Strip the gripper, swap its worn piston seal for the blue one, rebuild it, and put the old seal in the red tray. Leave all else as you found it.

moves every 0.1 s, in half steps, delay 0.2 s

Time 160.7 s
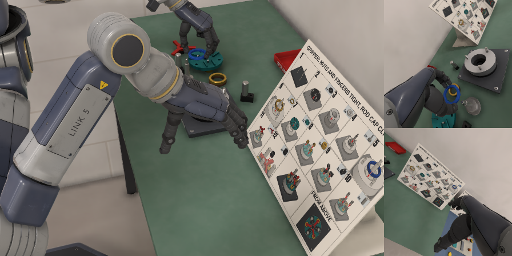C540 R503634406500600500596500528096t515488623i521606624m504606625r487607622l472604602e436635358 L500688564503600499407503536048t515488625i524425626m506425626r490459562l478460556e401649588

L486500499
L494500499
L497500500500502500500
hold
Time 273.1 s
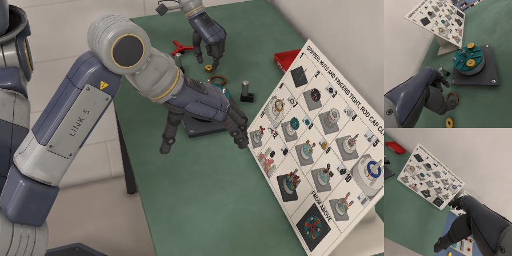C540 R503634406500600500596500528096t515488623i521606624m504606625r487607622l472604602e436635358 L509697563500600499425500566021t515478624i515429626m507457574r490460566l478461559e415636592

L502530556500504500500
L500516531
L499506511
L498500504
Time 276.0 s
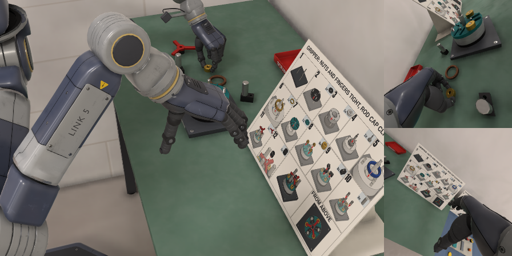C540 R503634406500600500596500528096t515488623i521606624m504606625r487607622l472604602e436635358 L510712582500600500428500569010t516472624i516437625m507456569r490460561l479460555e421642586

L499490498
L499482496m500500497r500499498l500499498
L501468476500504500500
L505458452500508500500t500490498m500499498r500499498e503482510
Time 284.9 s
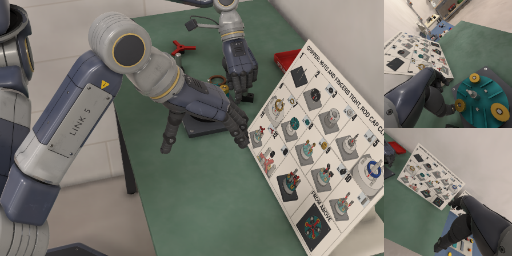C540 R503635406500600500596500528096t515488623i521606624m504606625r487607622l472604602e436635358 L525695521501600496472504596030t510485624i515424625m506456574r490460566l479461560e447634569

L454498523t502502500e465504539
L479500551
L508502550t501503500
L522506533
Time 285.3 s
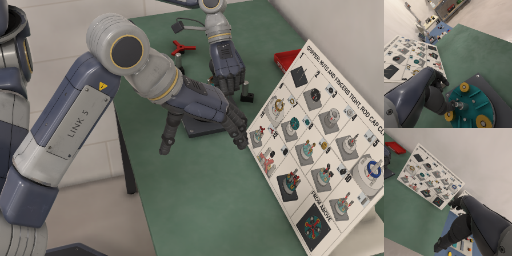C540 R503634406500600500596500528096t515488623i521606624m504606625r487607622l472604602e436635358 L517694521501600497472503596026t515481624i515424625m506456574r490460566l479461560e441635575

L520504518t497503500
hold
Lt495498500
Lt495497500
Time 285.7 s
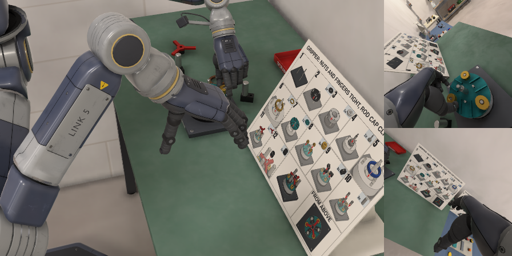C540 R503635406500600500596500528096t515488623i521606624m504606625r487607622l472604602e436635358 L520695527501600497472503596030t518485624i515423625m506456574r490460566l479461560e442635575

Lt495496500
L506498498t496496500
L517498496t497495499
L524498488
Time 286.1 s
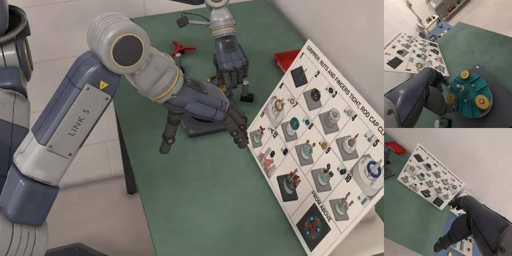C540 R503634406500600500596500528096t515488623i521606624m504606625r487607622l472604602e436635358 L520695527501600497472503596031t515486625i515423625m506456574r490460566l479461560e442635574

L521498478t499494499
L512496467t500492500
L503492456
L486492455t504494500e503496497
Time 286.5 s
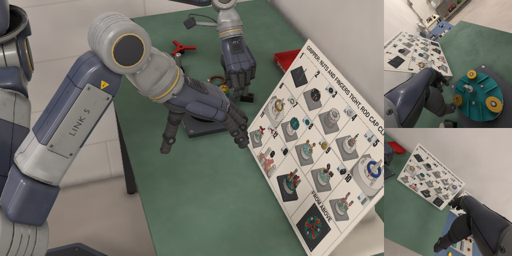C540 R503635406500600500596500528096t515488623i521606624m504606625r487607622l472604602e436635358 L525696525501600497472503596030t510485624i515423625m506456574r490460566l479461560e446634570

L459494472t503500500e481502524
L446498500t503503500e465508539
L461500535t502504500e468506534
L488500551t501503500
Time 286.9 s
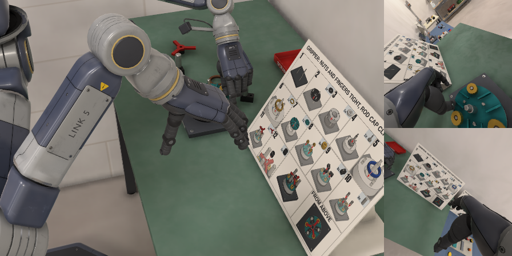C540 R503635406500600500596500528096t515488623i521606624m504606625r487607622l472604602e436635358 L520694517501600497472503596024t514479624i515423625m506456574r490460566l479461560e445634571

L513504544
L527506527
L532502510t496502500
L531500493
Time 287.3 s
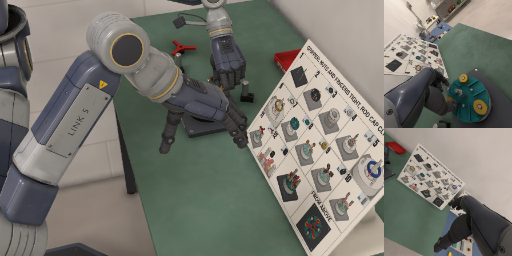C540 R503634406500600500596500528096t515488623i521606624m504606625r487607622l472604602e436635358 L518695525501600496472504596027t518482624i515423625m506456574r490460566l479461560e441635576

L523498478t495496500
L513496466t496493500
L504492455t498490500
L487492453t502489500
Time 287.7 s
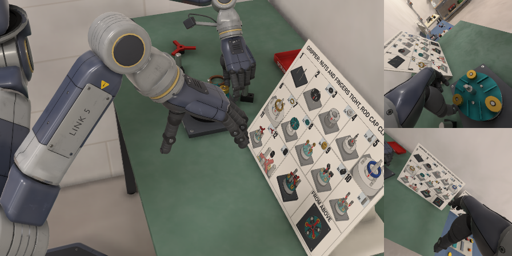C540 R503635406500600500596500528096t515488623i521606624m504606625r487607622l472604602e436635358 L524696526501600497472503596035t514490624i515423625m506456574r490460566l479461560e445634571

L456494466t504492500e481502524
L445496496t503500500
L463498533t502503500
L489502553
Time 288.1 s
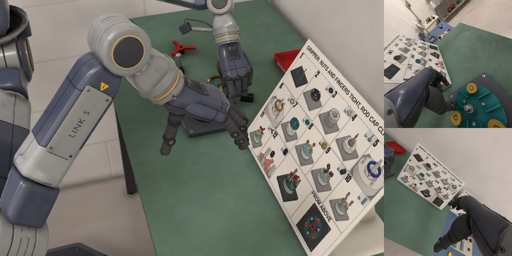C540 R503635406500600500596500528096t515488623i521606624m504606625r487607622l472604602e436635358 L520694517501600497472503596024t513479624i515423625m506456574r490460566l479461560e445634571

L514504545
L527504527t499502500
L533504509
L529502491t495500500
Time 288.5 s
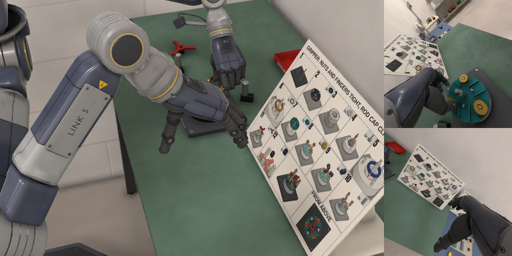C540 R503634406500600500596500528096t515488623i521606624m504606625r487607622l472604602e436635358 L519695526501600496472504596027t519482624i515423625m506456574r490460566l479461560e441635575

L519498476t495496500
L514496473t496492499
L519492479t499490499
L517490499t502489499
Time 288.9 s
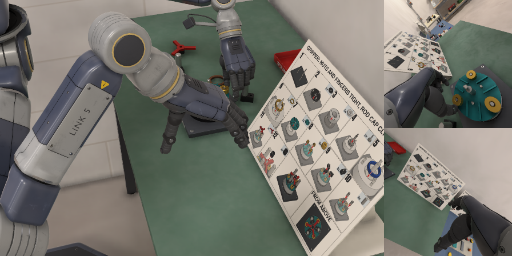C540 R503635407500600500596500528096t515488623i521606624m504606625r487607622l472604602e436635358 L524696525501600497472503596036t513490625i515423625m506456574r490460566l479461560e445634571

L500494531t502496500e501488507
L477500547502500499500t502501500
L457504536506500501500
L453504515
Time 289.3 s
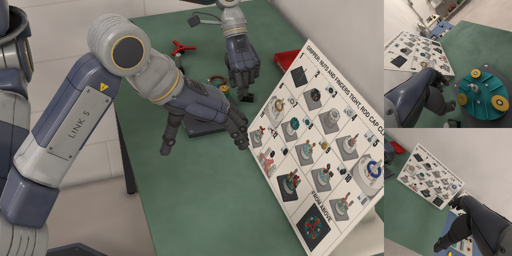C540 R503635406500600500596500528096t515488623i521606624m504606625r487607622l472604602e436635358 L526695527501600497472503596025t513480624i515423625m506456574r490460566l479461560e448633569

L471502503503500500500
hold
hold
hold
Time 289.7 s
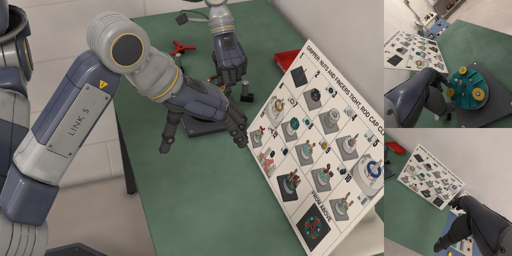C540 R503634406500600500596500528096t515488623i521606624m504606625r487607622l472604602e436635358 L519695531501600500472500596027t515482624i515423625m506456574r490460566l479461560e441634576

hold
hold
L497498503
L497498503
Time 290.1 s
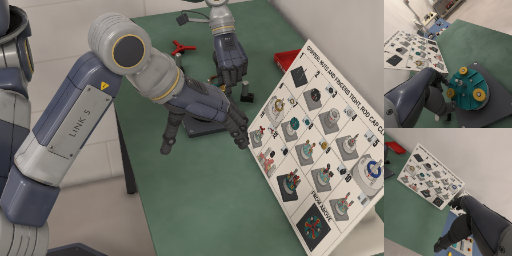C540 R503635406500600500596500528096t515488623i521606624m504606625r487607622l472604602e436635358 L519695531500600500472500596027t515482624i515423625m506456574r490460566l479461560e441634576

hold
hold
L500496490497500500500
L505496481493500498500
L513498479
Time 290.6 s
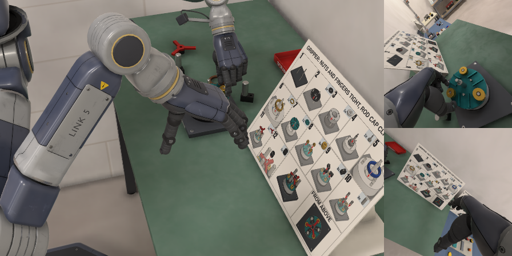C540 R503635406500600500596500528096t515488623i521606624m504606625r487607622l472604602e436635358 L519695531500600500472500596027t515482624i515423625m506456574r490460566l479461560e441634576

L522500482
L522500479t500498500
L516500472
L505496459t501493500
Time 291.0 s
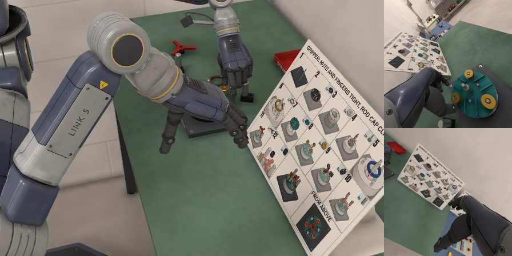C540 R503634406500600500596500528096t515488623i521606624m504606625r487607622l472604602e436635358 L523695527501600497472503596033t515488624i515423625m506456574r490460566l479461560e444634572

L495492453t503491500e510494490
L465494461t506490501e489500515
L443496485t504496500e465510536
L453498525t500501500e465510536
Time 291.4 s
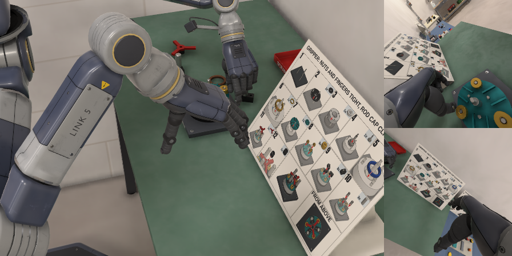C540 R503635406500600500596500528096t515488623i521606624m504606625r487607622l472604602e436635358 L525695520501600497472503596029t513484624i515423625m506456574r490460566l479461560e447634569

L479500553t499503500e478502523
L507504549e500498503
L525506531
L531504513
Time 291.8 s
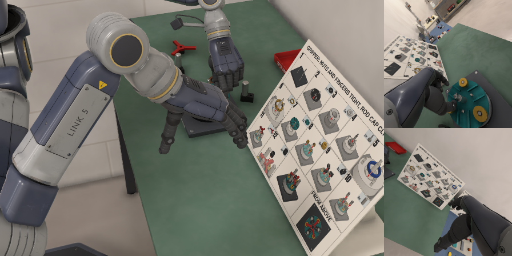C540 R503634406500600500596500528096t515488623i521606624m504606625r487607622l472604602e436635358 L517694524502600497472503596027t516482624i515423625m506456574r490460566l479461560e440635576

L532502497t494501500
L524502482t493497500
L517500473t493493499
L519496479t497490499
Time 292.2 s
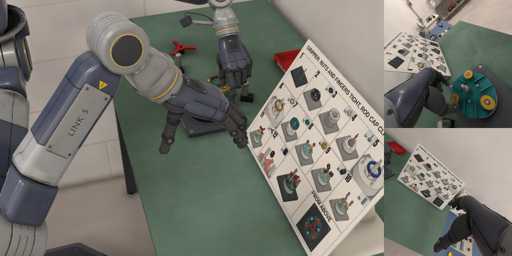C540 R503634406500600500596500528096t515488623i521606624m504606625r487607622l472604602e436635358 L523695527501600497472503596035t517490625i515423625m506456574r490460566l479461560e444634572

L521490493t500488499
L505492522t502494500
L483496545t503500500
L461502540503500500500e469502538
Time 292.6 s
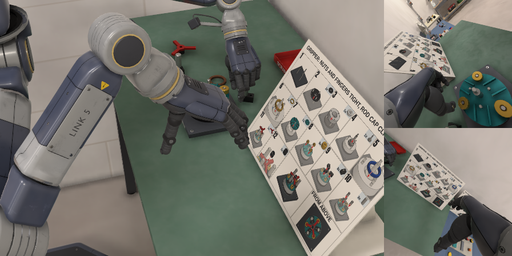C540 R503635406500600500596500528096t515488623i521606624m504606625r487607622l472604602e436635358 L527694524501600497472503596026t512481624i515423625m506456574r490460566l479461560e448633568

L451506522507500502500t502503500e468500539
L467504507e481500521
L487500500
L496498498
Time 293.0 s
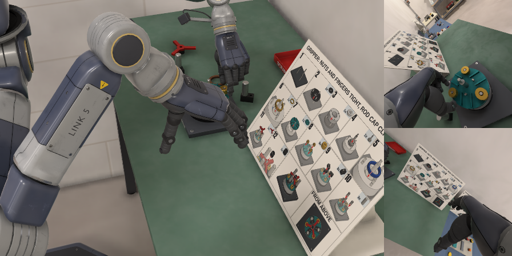C540 R503634406500600500596500528096t515488623i521606624m504606625r487607622l472604602e436635358 L520695531500600500472500596027t515482624i515423625m506456574r490460566l479461560e442633575

hold
hold
Lt500496500i500504500
Lt500495500i500505500
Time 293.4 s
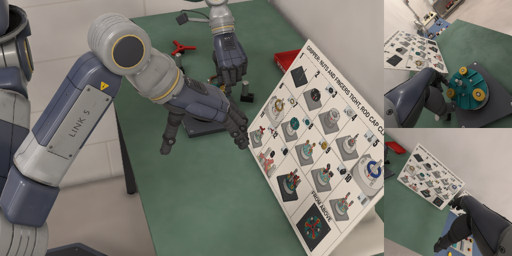C540 R503635406500600500596500528096t515488623i521606624m504606625r487607622l472604602e436635358 L519695531500600500472500596028t515483624i515423625m506456574r490460566l479461560e441633576

hold
Lt500497500i500503500
Lt500497500i500504500
Lt500499500i500502500
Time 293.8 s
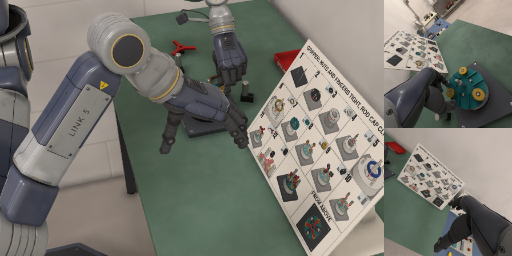C540 R503635406500600500596500528096t515488623i521606624m504606625r487607622l472604602e436635358 L519695531500600500472500596021t515478624i515428625m506456574r490460566l479461560e441633576

Lt500497500i500504500
Lt501490498i501511497m500500497r500499498l500499498
L498500501500496500500t500499500i500502500m500500501r500499500l501500500
L498500501500468500500t500502501i499497501m500500501
L497502503500442500500t499506501i499494501r500500501l500500501
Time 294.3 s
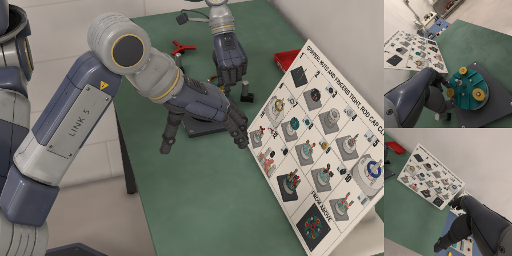C540 R503635406500600500596500528096t515488623i521606624m504606625r487607622l472604602e436635358 L519695531500600500472500596015t515474624i516433625m506457573r490460566l479461559e441633576

L496500501499458498500e472500526
L496498501499484498500t500501500i500499500
hold
Lt501496501i500505500
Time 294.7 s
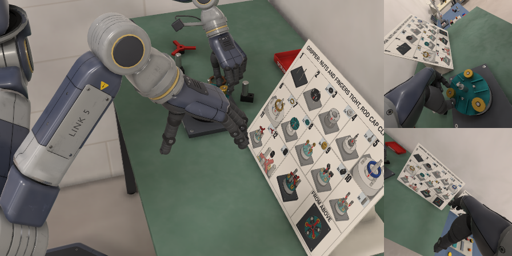C540 R503635406500600500596500528096t515488623i521606624m504606625r487607622l472604602e436635358 L519696531500600500448500585018t514476624i515430626m506457574r490459566l479461559e436634581

L497500500t501496500i500506499
Lt501495500i500506500
Lt500495500i500505500
Lt500496500i500502500
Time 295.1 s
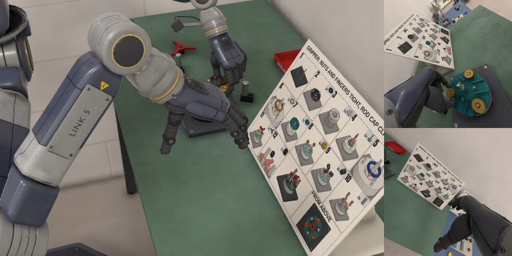C540 R503635406500600500596500528096t515488623i521606624m504606625r487607622l472604602e436635358 L519696531500600500445500584016t514475625i515431626m506457574r490460566l478461560e435634581

Lt500498499i500503499
Lt501492497i501510497m500500498r500500498l501500499
Lt502486495i502516495m500500497r500500497l501500497
Lt502484495i503518494
Lm500500497r500500497
Lm500500497r500500497l500500498
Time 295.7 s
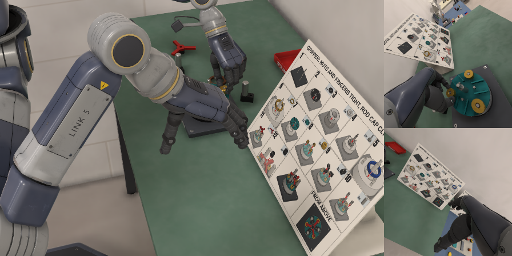C540 R503635406500600500596500528096t515488623i521606624m504606625r487607622l472604602e436635358 L519696531500600500445500584009t515470624i515435625m506456572r490460564l479461558e435634581

Li502516495m500500497l501500498
Lm500500497r500500497l501499498
L496498501500504500500m500500497l500499498
L497498503500526500500
L498500501500548500500i502517495m500500497r500499497l500500498
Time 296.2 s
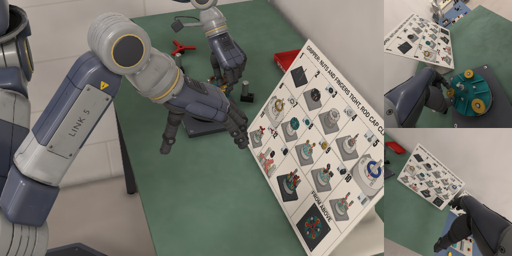C540 R503635406500600500596500528096t515488623i521606624m504606625r487607622l472604602e436635358 L519696531500600500445500584009t515470624i516436625m506456569r490460561l479460555e435634581

L498500501500558500500
L497498500500560500500m500500497l500499498
L496500501500560500500e556478446
L497500503500556500500t500485496m500499499r499499499
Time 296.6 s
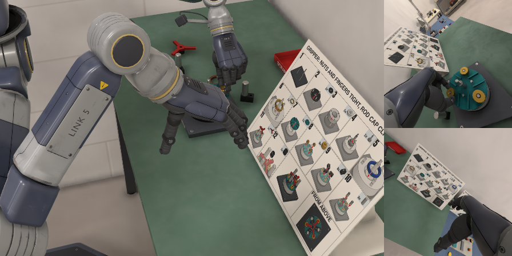C540 R503634406500600500596500528096t515488623i521606624m504606625r487607622l472604602e436635358 L519696531500600500472500596009t516469624i515435625m506456565r490459558l479460553e441634575

L496498501500534500500
L496498501500512500500
Lm500499500r500498499
hold
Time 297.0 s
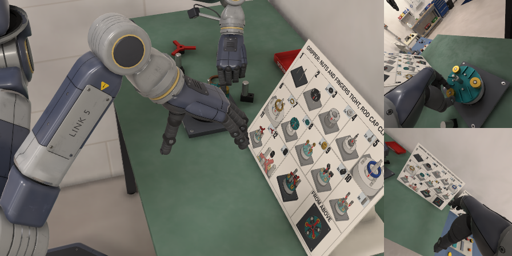C540 R503635406500600500596500528096t515488623i521606624m504606625r487607622l472604602e436635358 L519696531500600500509500600009t516470624i515436625m507456563r490458556l478459551e451630565

Lt500488497i502513496r500499500
Lt500496499i501504499r500501500
Lt500501500i500499500m500501500
Lt500502500i500498500r500501500
Lt500503500i500497500
Lt500504500i500497500
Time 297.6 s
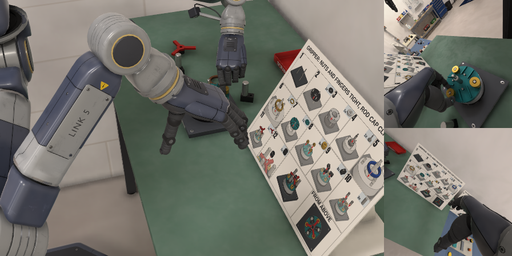C540 R503635406500600500596500528096t515488623i521606624m504606625r487607622l472604602e436635358 L519695531500600500510500599012t515471624i515434626m507455563r490458556l478458551e451630565

hold
Lm500501504r500501504l500501501
L497498500500496500500t500501500m500501507l501502505
L498500501500474500500t500501500m500500509r500503505
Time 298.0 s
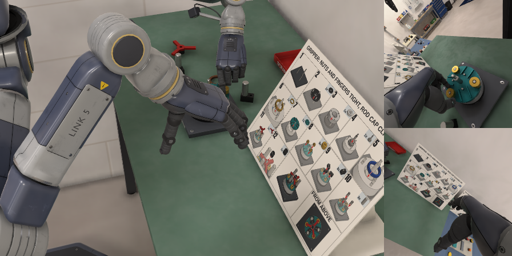C540 R503635406500600500596500528096t515488623i521606624m504606625r487607622l472604602e436635358 L519696531500600500510500599017t515475624i515431626m507456563r490458556l478459551e451630565

L497500503502452499500m500500503r500501505l500501503
L497498503499442498500m500500502r500500504l500500502
L496496501499440498500m500500502r500499504l500500502e453510549
L496498501500440500500r500500502
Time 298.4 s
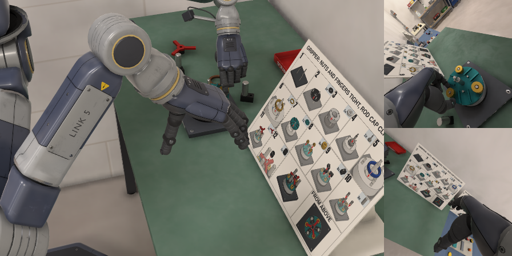C540 R503635406500600500596500528096t515488623i521606624m504606625r487607622l472604602e436635358 L519696531500600501486499599017t515476624i515430626m507457570r490461563l478461556e446632571

L497498500500446500500r500500502l500500502
L499498498499466498500m499500502
Ll501500502
L497500500
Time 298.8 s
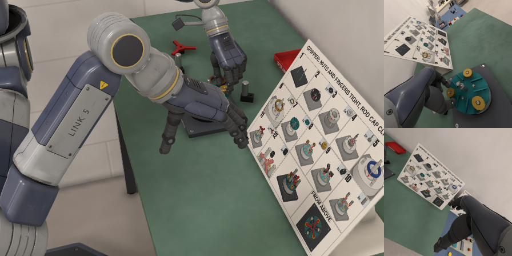C540 R503634406500600500596500528096t515488623i521606624m504606625r487607622l472604602e436635358 L519695531500600500447500585017t514476624i515430626m507457573r490460566l478461558e436634580

Lt501497500i500505499
Lt501496500i500506499
Lt500496500
Lt500496500i500504500
